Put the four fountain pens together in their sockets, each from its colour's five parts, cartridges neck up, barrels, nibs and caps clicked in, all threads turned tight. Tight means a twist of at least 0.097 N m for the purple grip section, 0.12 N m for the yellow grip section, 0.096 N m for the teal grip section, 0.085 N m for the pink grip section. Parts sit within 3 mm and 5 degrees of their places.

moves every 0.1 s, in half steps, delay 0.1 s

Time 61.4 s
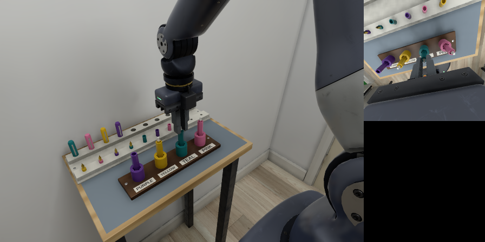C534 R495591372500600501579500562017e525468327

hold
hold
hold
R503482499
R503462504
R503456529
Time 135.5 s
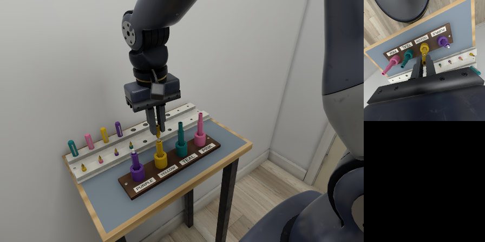C534 R481583361500600500415500447011e523465318

R503516499
R502516501
R501514498
R501510498500508500500
R501504498502546501500
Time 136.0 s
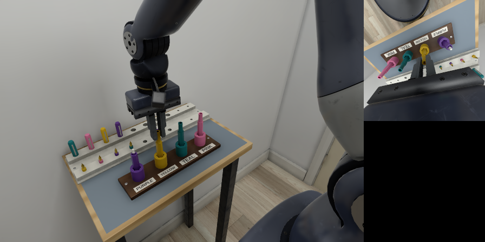C534 R481587361500600500415500447011e521466320

R503500499500588500500
R503500499500606500500
R502500501500608500500
R503500499500610500500
R503500499500608500500
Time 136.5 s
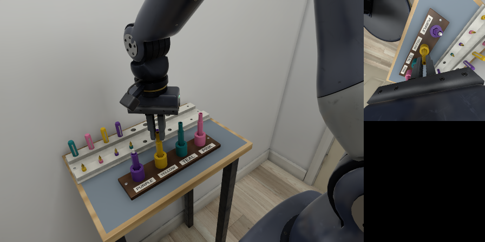C534 R481588361500600501402500520011e521466320

R503502499500608500500
R503502499498608499500
R503500499498610499500
R503500499500610500500
R501500498500610500500
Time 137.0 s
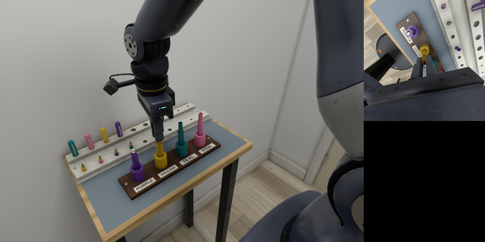C534 R481588361500600500467499595011e521466320

R501500498498608499500
R502500501498610499500
R503500499500610500500
R503500499500610500500
R501500498500610500500
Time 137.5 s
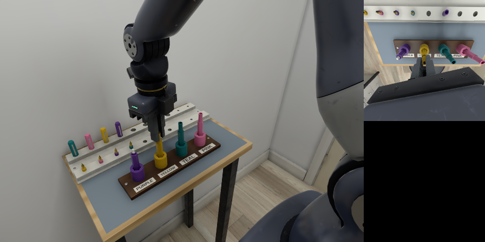C534 R481588361500600501565499576011e520466320

R501500498500610500500
R501500498500610500500
R503500499499610502500
R503502499499608502500
R503500499500608500500
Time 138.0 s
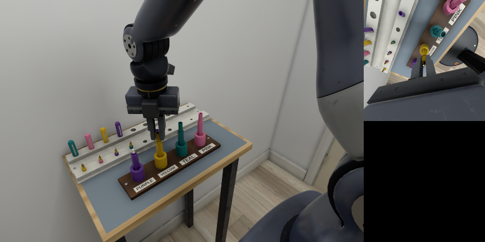C534 R481588361500600501598500482011e520466320

R500500500500608500500
R500500500500610500500
R501500498500610500500
R501500498500610500500
R503502499500610500500
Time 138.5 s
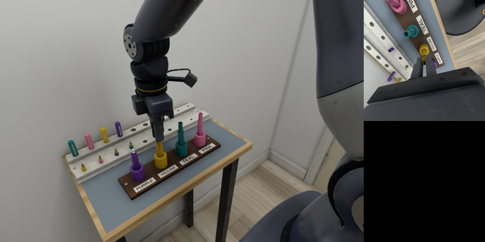C534 R481588361500600500534500406011e520466320

R502500501500608500500
R502500501500602500500
R502500501500564500500
hold
hold
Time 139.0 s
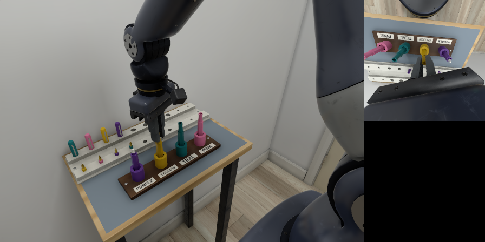C534 R481588361500600500448500415011e520467320

hold
R500500500500500500510
R500498500500492500500
R500498500500454500500
R503498499500412500500
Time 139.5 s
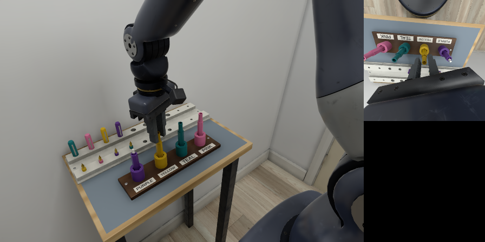C534 R481588361500600500453500411021e520467320

R503498499500396500500
R500498500500392500500
R500498500499390502500
R503500499499390502500
R503500499500390500500
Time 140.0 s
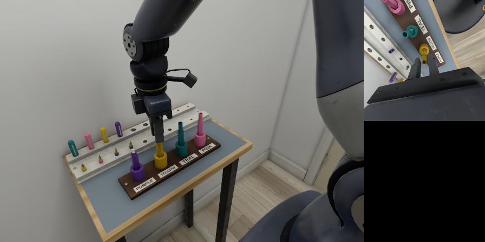C534 R481588361500600500549500413021e520467320

R502498501500390500500
R500498500500390500500
R503498499500390500500
R503500499500390500500
R502500501499390502500
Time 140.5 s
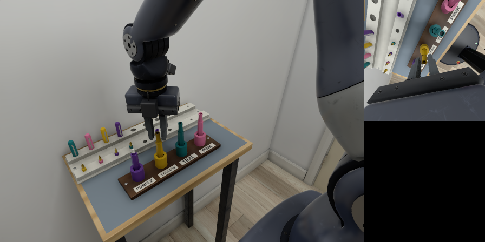C534 R481587361500600501600500498021e520466320

R500500500500390500500
R501498498500390500500
R503498499498390499500
R503500499500392500500
R500500500500392500500
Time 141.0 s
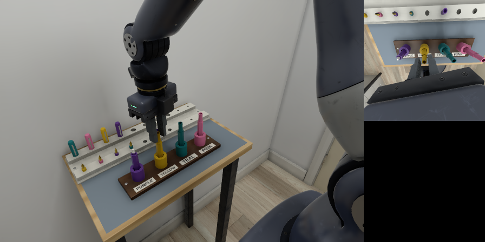C534 R481588361500600500552500586021e520466320

R500498500500392500500
R502498501500390500500
R503500499500390500500
R503500499500392500500
R503498499500392500500
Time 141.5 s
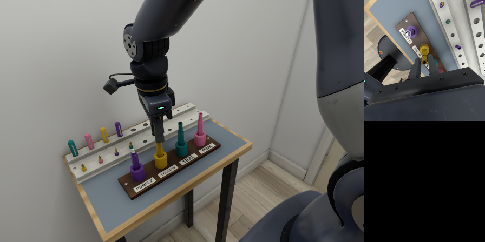C534 R481588361500600500453500588021e520466320

R502498501500390500500
R500500500500390500500
R500500500500392500500
R503498499500392500500
R503498499500390500500
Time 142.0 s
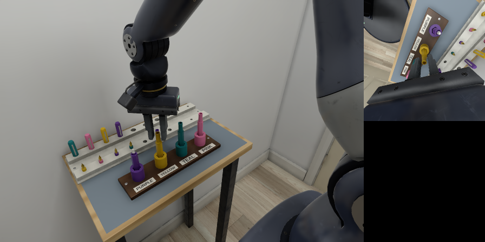C534 R481588361500600501400500504021e520466320

R503500499500400500500
R500500500500438500500
hold
hold
R503498499499500502479
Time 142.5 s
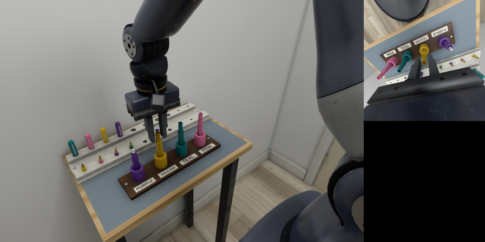C534 R481588361500600501415501447021e520466320

hold
hold
hold
R503500499500508500500
R503500499500546500500
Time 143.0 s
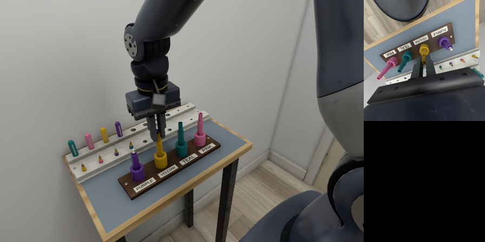C534 R481588361500600500415500448011e521466320

R503500499500588500500
R502500501498606499500
R502500501498610499500
R501500498501610498500
R501500498501608498500
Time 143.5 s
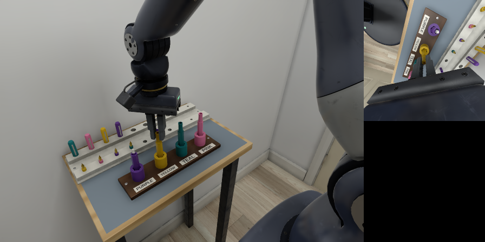C534 R481588361500600500405500530011e521466320

R501500498500610500500
R503500499500608500500
R503500499500610500500
R503500499500610500500
R503500499499608502500
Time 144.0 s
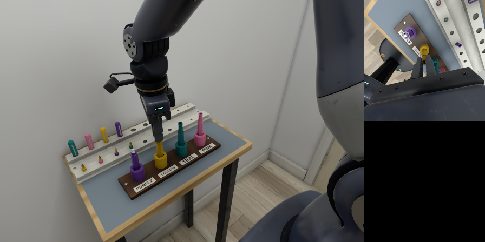C534 R481588361500600501478499598011e520466320

R501500498499608502500
R500500500500608500500
R500500500500610500500
R500500500500608500500
R500500500500608500500
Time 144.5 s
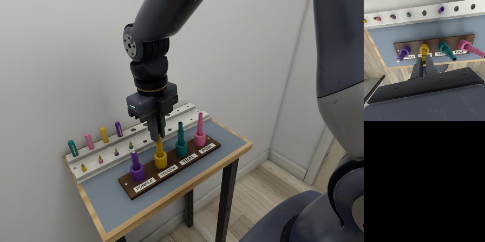C534 R481588361500600501573499568011e520466320

R501500498500610500500
R503500499502608501500
R503500499502608501500
R502500501499610502500
R500500500500610500500
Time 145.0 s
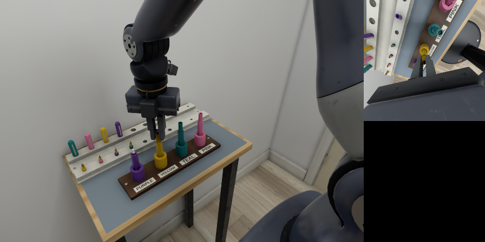C534 R481588361500600500596500472011e520466320

R500500500500610500500
R500500500502608501500
R502500501502610501500
R502500501500610500500
R502500501500608500500
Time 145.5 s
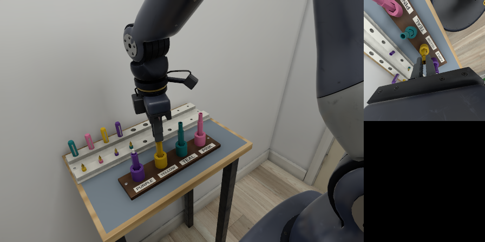C534 R481588361500600500524500403011e520467320

R503500499500610500500
R503500499500604500500
R503500499501564498500
R501500498501522498500
hold
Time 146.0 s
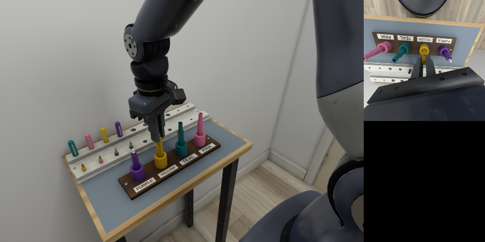C534 R481588361500600500447500415011e520467320

hold
R502500501500500500510
hold
hold
hold
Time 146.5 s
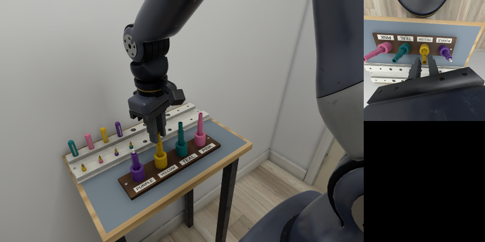C534 R481588361500600500447501415021e520467320

R501498498500492500500
R501498498500454500500
R503498499500412500500
R502498501499394502500
R502500501499392502500
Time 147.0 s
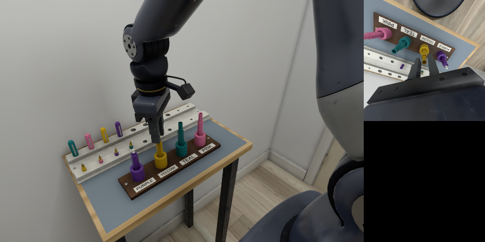C534 R481588361500600501489501401021e520467320

R502500501500392500500
R501500498500390500500
R501498498500390500500
R503498499500390500500
R503498499500390500500
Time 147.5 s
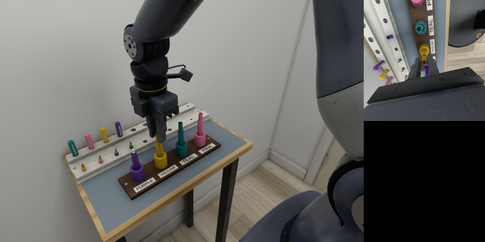C534 R481588361500600501580500440021e520467320

R502500501500390500500
R500500500500390500500
R501500498498392499500
R503498499498390499500
R502498501500392500500
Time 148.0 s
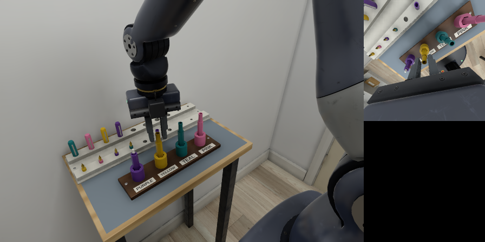C534 R481588361500600500592500539021e520467320

R502498501499392502500
R501500498500392500500
R500500500500390500500
R500498500500390500500
R502498501500392500500
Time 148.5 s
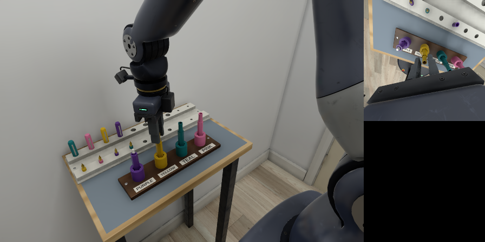C534 R481588361500600500513500599021e520467320

R503500499500390500500
R503500499499392502500
R503498499499390502500
R502498501500390500500
R500500500500390500500
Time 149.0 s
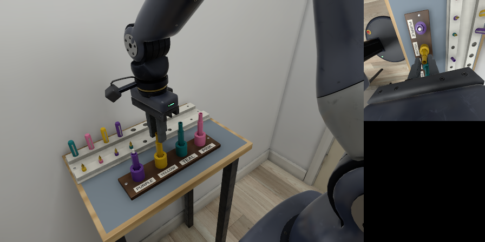C534 R481588361500600500421500561021e520466320

R501500498500392500500
R503498499500390500500
R502498501500390500500
R502500501500398500500
R501500498500436500500
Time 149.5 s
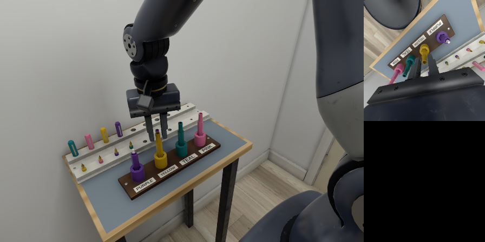C534 R481588361501600500407501464021e520467320

hold
hold
R502498501499500502479
hold
hold
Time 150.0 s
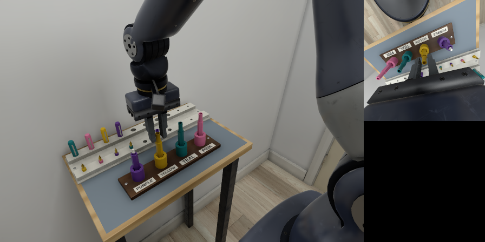C534 R481588361500600500415500447015e520467320

hold
R503500499500508500500
R503500499500546500500
R503500499500588500500
R503500499500606500500
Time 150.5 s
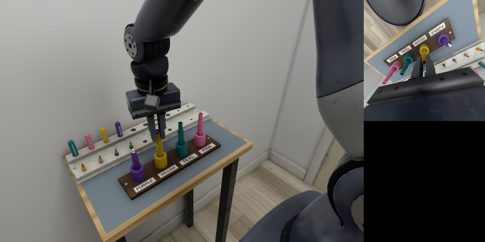C534 R481588361500600500405500469011e520467320

R503500499500610500500
R501500498501608498500
R501500498501608498500
R502500501500610500500
R502500501499610502500
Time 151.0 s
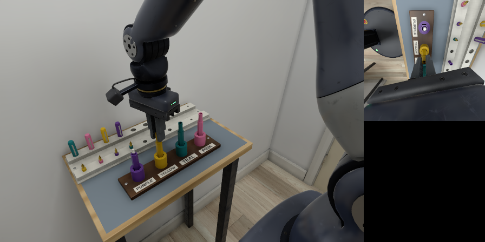C534 R481588361500600501425500566011e520466320

R502500501500608500500
R501500498500608500500
R501500498500610500500
R503500499500610500500
R503500499500610500500
